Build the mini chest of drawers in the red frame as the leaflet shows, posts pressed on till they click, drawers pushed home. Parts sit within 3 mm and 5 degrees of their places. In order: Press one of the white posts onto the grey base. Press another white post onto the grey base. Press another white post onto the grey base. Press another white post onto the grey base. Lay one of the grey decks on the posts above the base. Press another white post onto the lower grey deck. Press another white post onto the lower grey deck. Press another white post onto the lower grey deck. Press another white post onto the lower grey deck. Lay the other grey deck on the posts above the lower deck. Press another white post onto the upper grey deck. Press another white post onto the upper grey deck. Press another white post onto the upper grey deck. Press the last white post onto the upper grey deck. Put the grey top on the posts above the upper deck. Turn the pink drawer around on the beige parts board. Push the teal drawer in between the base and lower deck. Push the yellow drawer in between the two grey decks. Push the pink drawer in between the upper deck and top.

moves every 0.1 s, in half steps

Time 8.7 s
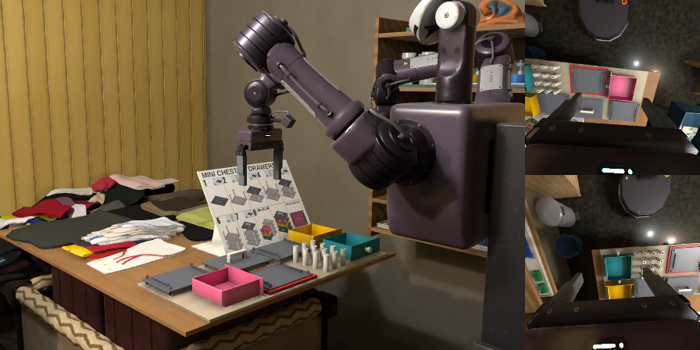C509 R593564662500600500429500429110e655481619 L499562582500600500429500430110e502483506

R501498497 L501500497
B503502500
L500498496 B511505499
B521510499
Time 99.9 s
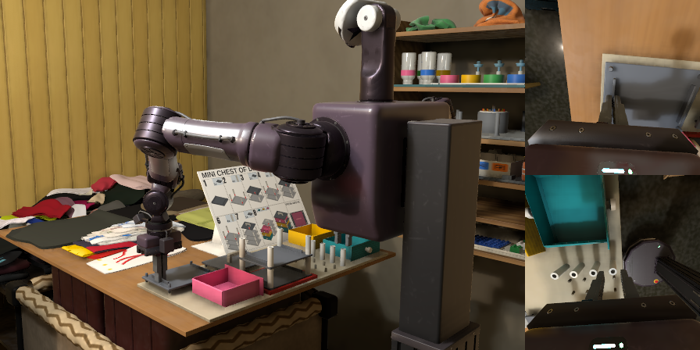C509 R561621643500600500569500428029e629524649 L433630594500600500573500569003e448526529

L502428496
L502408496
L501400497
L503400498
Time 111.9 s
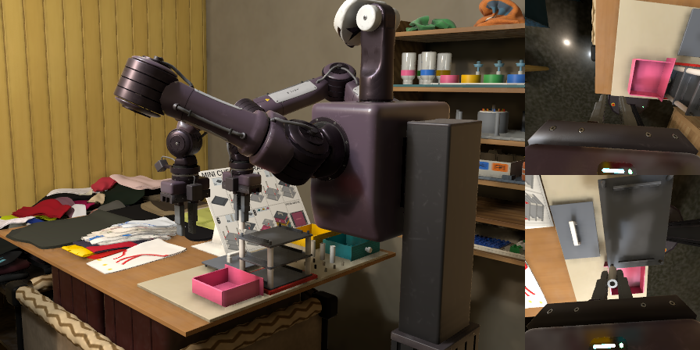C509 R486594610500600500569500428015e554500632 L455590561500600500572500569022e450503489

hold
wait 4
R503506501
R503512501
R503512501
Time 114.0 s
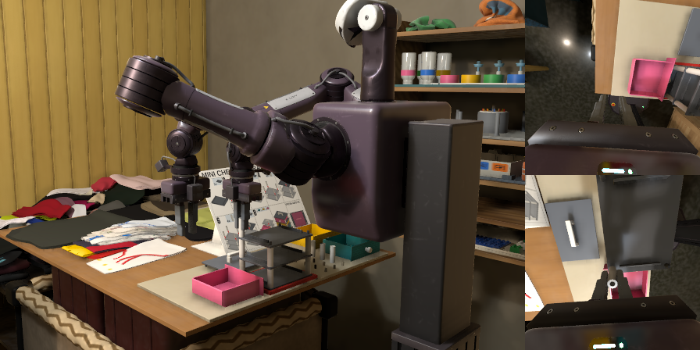C509 R486600610500600500569500428015e553504633 L455590561500600500572500569022e450503489

R504500500
hold
hold
hold
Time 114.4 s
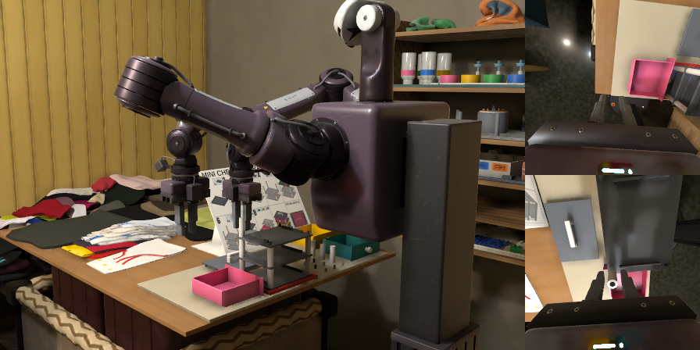C509 R486600610500600499569499428029e553504633 L455590561500600500572500569022e450503489

hold
R506496503
R522492517
R540488533e534486519
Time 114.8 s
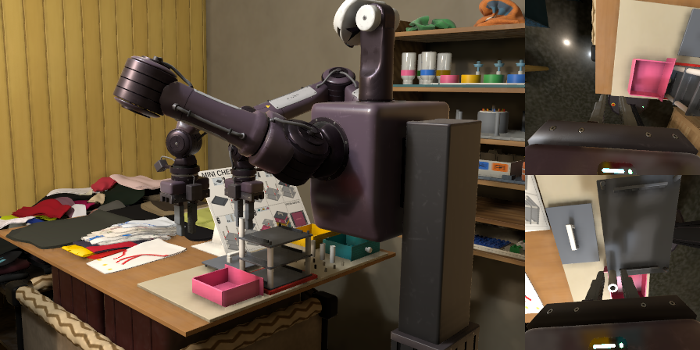C509 R489599612500600500569499428029e555503634 L455590561500600500572500570022e450502489

R564488546
R582492554
R592496555
R595500552e586494536
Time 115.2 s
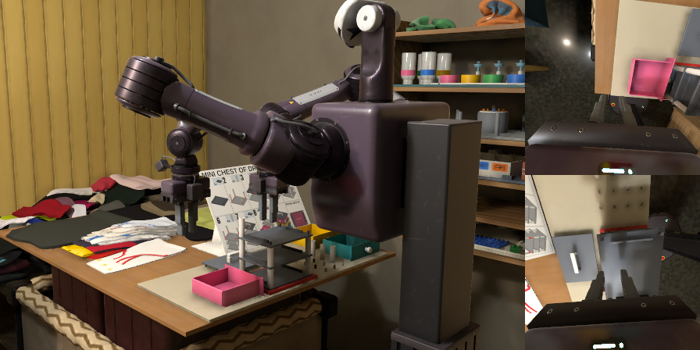C509 R507598624500600499569500428029e571501643 L456590561500600500572500569022e450503489

R595502552e588496528
R592500551e590502524
R594500550e592506519
R595500552
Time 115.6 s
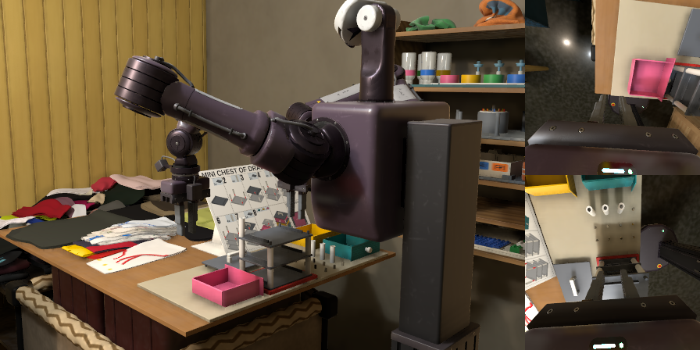C509 R528598635500600499569500428029e593501648 L455590561500600500572500569022e450503489

R595502552
R592506551
R588522548e585530499
R580542542
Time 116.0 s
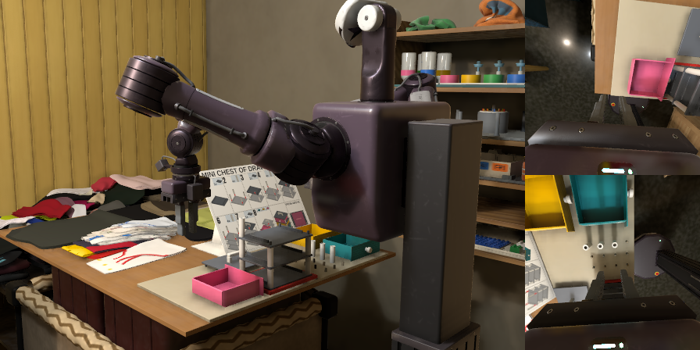C509 R548602647500600499569499428029e616507649 L456590561500600500572500569022e450503489

R556566530e541552506
R534584519e517558513
R517576509e498548513
R505556501e494534510
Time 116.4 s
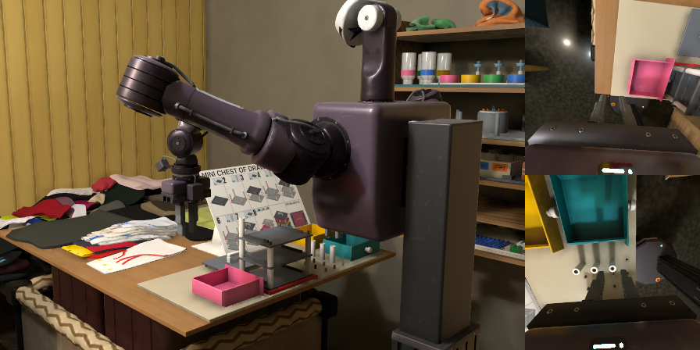C509 R554618651501600499569499428029e622518651 L456590561500600500572500570022e450503489

R501528497e497520506
hold
hold
hold
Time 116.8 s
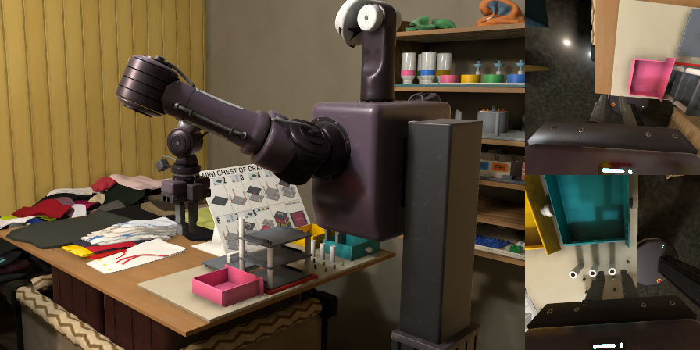C509 R555621650500600499569499428029e622521651 L456590561500600500572500569022e450503489

hold
hold
R498498497
R496498498
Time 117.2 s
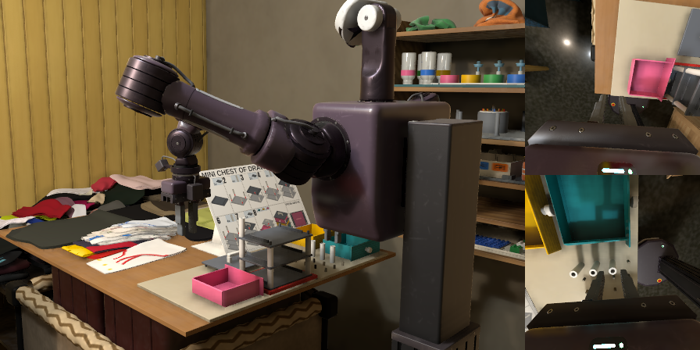C509 R554620650500600499569499428029e621521651 L456590561500600500572500569022e450503489

hold
hold
hold
R501522497501500502500
R500544496e488528507
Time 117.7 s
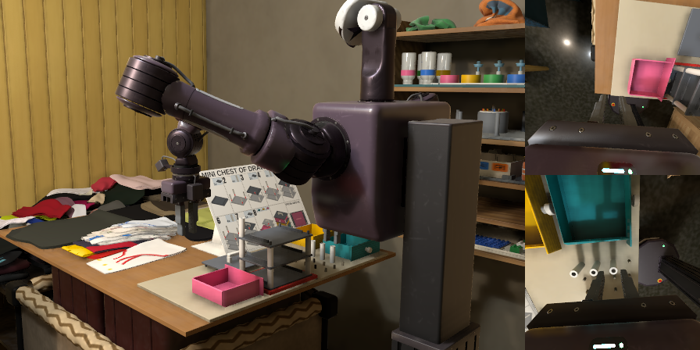C509 R554622650500600500569500428029e620521652 L456590561500600500572500569022e450503489

R501550497e486538508
R502542499e490532506
R502524499e495522503
Re498508501
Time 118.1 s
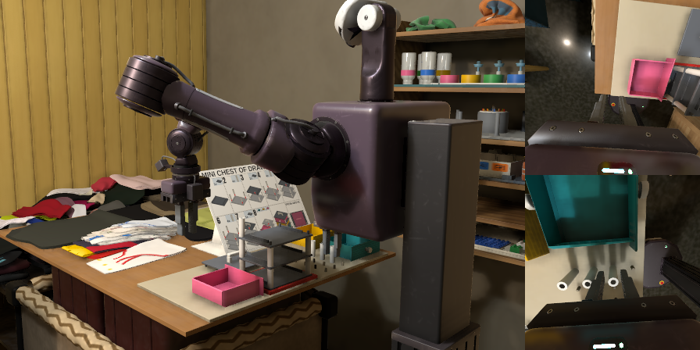C509 R554631650500600500569500428029e619528653 L455590561500600500572500569022e450503489

hold
R501498497500500500471
hold
hold
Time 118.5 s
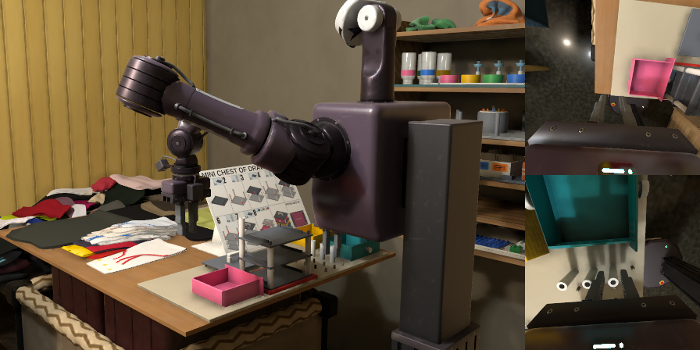C509 R554632650500600500569500428029e619528653 L456590561500600500572500570022e450503489

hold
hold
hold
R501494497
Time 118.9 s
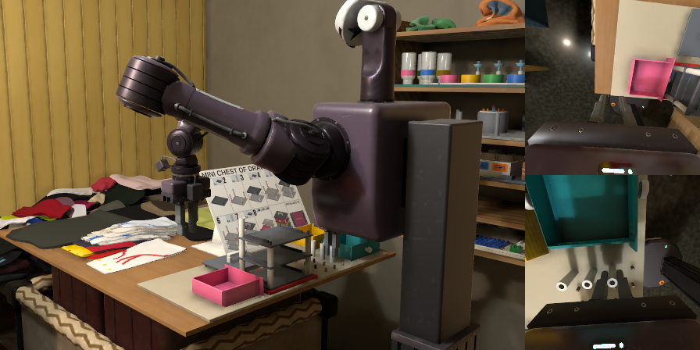C509 R554632650500600500569500428015e619528653 L456590561500600500572500569022e450503489

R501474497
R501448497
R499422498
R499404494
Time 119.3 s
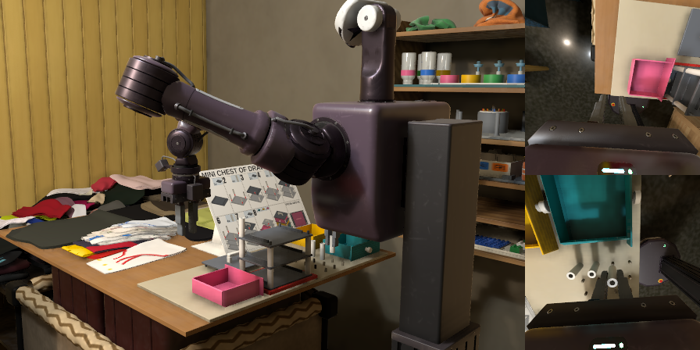C509 R553621650499600500569500428016e623526652 L456590561500600500572500569022e450503489

R492398486e501462495
R484404477e484448496
R475416466e469434495
R465430456e459430494
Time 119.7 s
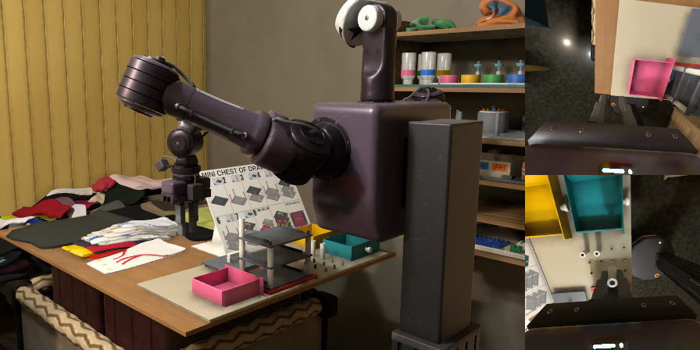C509 R550600645500600500569500428015e621515650 L456590561500600500572500570022e450503489

R455448443e444438495
R449468432e433452497
R445482425
R441492423
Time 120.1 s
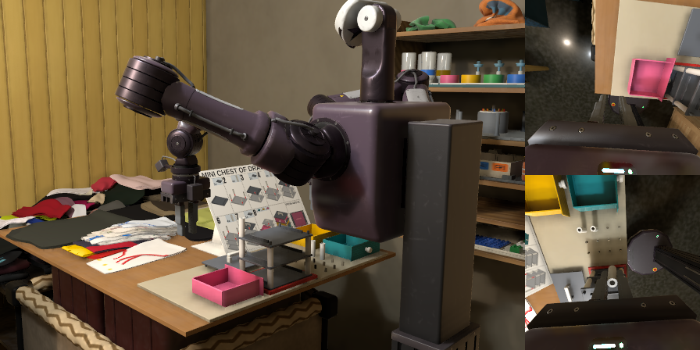C509 R538592631500600500569500428015e608503649 L456590561500600500572500570022e450503489

R438498418
R436498417e402480487
R436498417e400480479
R437498416e402488474
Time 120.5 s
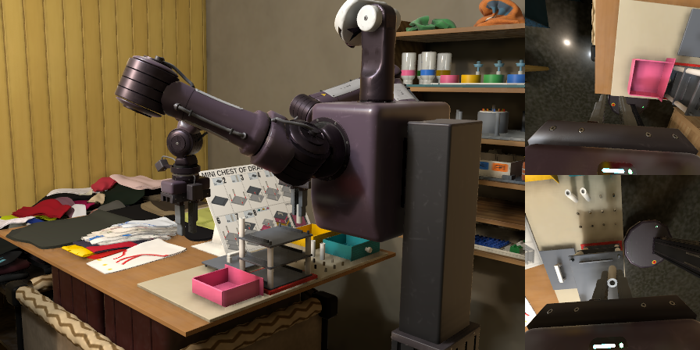C509 R524592613500600500569500428014e586499646 L455590561500600500572500569022e450502489

R437498416e405494467
R439500419
R449504432
R461510449
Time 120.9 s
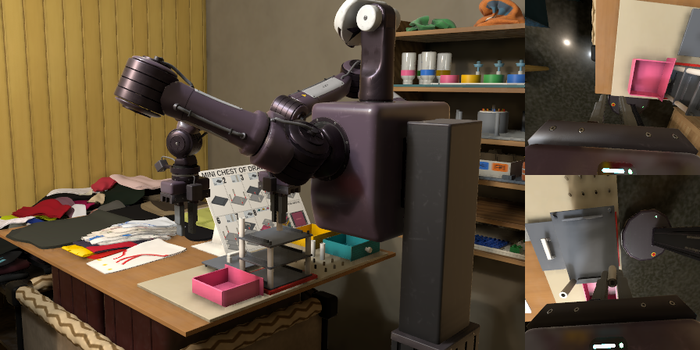C509 R510592596501600500569500428014e566498639 L455590561500600500572500569022e450503489

R474508464
R486504476
R492502486
R496502493
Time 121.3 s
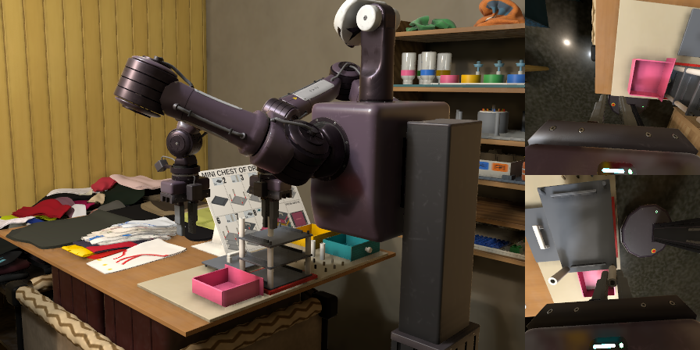C509 R505594590500600500569500428014e559500635 L455590561500600500572500569022e450503489

hold
hold
hold
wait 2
R507500500
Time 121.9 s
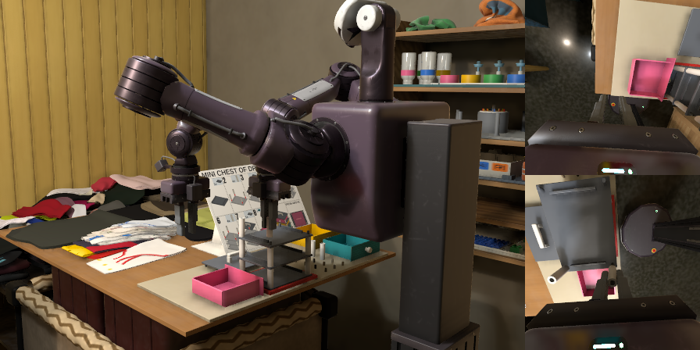C509 R505594590500600500569500428014e559500635 L455590561500600500572500569022e450503489

hold
hold
R503498501
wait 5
R504506500
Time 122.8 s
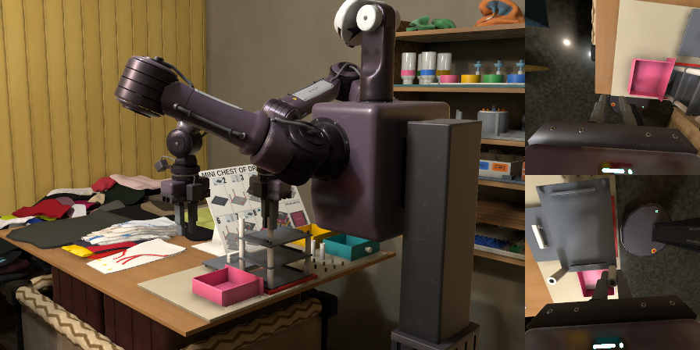C509 R505594590500600500569500428014e559500635 L455590561500600500572500569022e450503489

R504512500
R504512500
R503512501
R503514498
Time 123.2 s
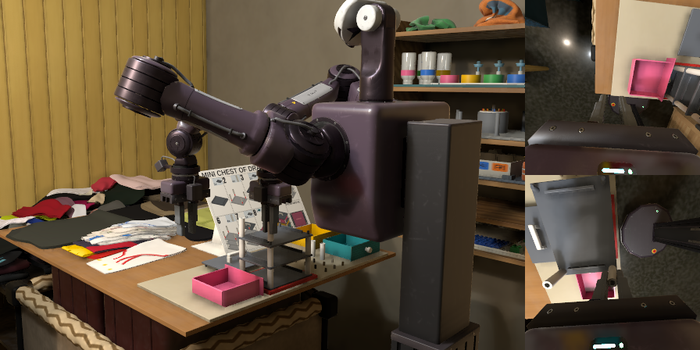C509 R505597590500600500569500428014e558501636 L455590561500600500572500569022e450503489

R503514498
R503516501
R503516501e494504497
R504516500
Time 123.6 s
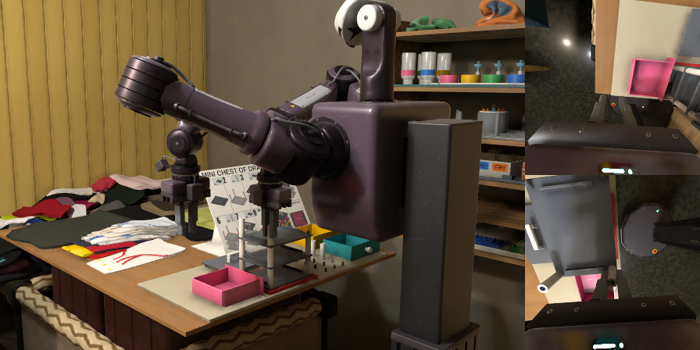C509 R505600590500600500569500428014e557502635 L456590561500600500572500569022e450502489

R503520501
hold
R504520502
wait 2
R505510501
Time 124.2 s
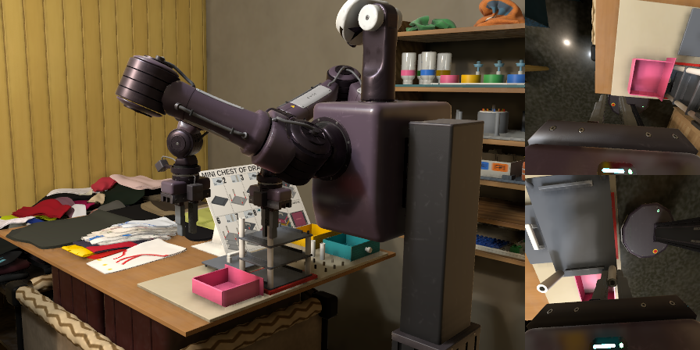C509 R505600590500600500569500428014e557502635 L456590561500600500572500569022e450503489

R505502501500500500515
R504500500
R504500500
hold
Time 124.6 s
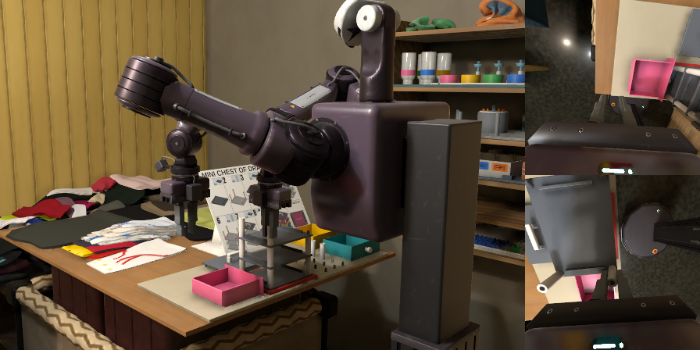C509 R505600590500600500569500428023e557502635 L455590561500600500572500569022e450503489

hold
hold
R506498503
R521492516
